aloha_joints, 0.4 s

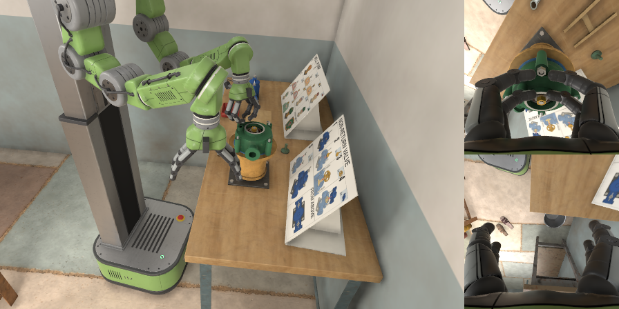R joints 24 -22 91 47 111 158 71, 445 -360 307, 0 -1 -100, 96 28 0, 126, tips 18 -82 142, 18 82 142, -18 82 142, -18 -82 142. L joints -19 -11 40 92 129 141 18, 464 48 219, 16 -12 -98, 62 79 0, 16, tips 18 16 131, 18 -16 131, -18 -15 130, -18 16 130. Torso joints 831. Base. Camera 619 -922 836, -15 77 -62, 97 23 5
[-0.331, -0.188, 0.694, 1.600, 2.252, 2.467, 0.307, 0.13, 0.018, 0.016, 0.131, 0.018, -0.016, 0.131, -0.018, -0.015, 0.130, -0.018, 0.016, 0.130, 0.414, -0.379, 1.592, 0.823, 1.935, 2.753, 1.248, 1.00, 0.018, -0.082, 0.142, 0.018, 0.082, 0.142, -0.018, 0.082, 0.142, -0.018, -0.082, 0.142, 0.831, 0.000, 0.000, 0.000]

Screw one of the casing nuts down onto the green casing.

[-0.417, -0.123, 0.595, 1.650, 1.959, 2.562, 1.162, 0.13, 0.018, 0.016, 0.131, 0.018, -0.016, 0.131, -0.018, -0.016, 0.130, -0.018, 0.016, 0.130, 0.414, -0.379, 1.591, 0.823, 1.936, 2.752, 1.248, 1.00, 0.018, -0.083, 0.141, 0.018, 0.082, 0.142, -0.018, 0.082, 0.142, -0.018, -0.082, 0.142, 0.831, 0.000, 0.000, 0.000]
